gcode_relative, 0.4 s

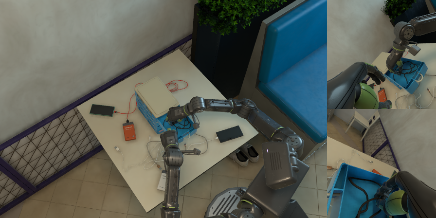R 611 -20 187, 17 0 -99, 71 69 12, 0, tips 15 41 124, 24 51 126, 6 53 125, -10 43 57, -22 41 51. L 501 127 348, 19 -18 -97, -70 66 -26, 44, tips 15 -17 124, 23 -76 125, 6 -76 125, -10 -41 66, -21 -39 60. Base. Camera 83 658 1812, 33 -38 -86, -78 -63 -2

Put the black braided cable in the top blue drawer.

T1 G91 G1 X-4.1 Y-3.1 Z0.0 A-0.2 B1.8 C-0.4 S49.0
T1 M100 (thumb) 0.0 -21.8 0.6
T1 M100 (index) -1.4 19.5 -1.3
T1 M100 (middle) -0.4 18.7 0.2
T1 M100 (ring) 0.1 -1.9 6.8
T1 M100 (little) 0.8 -1.8 6.1
T2 G91 G1 X0.0 Y0.0 Z0.0 A0.0 B0.0 C0.0 S43.8
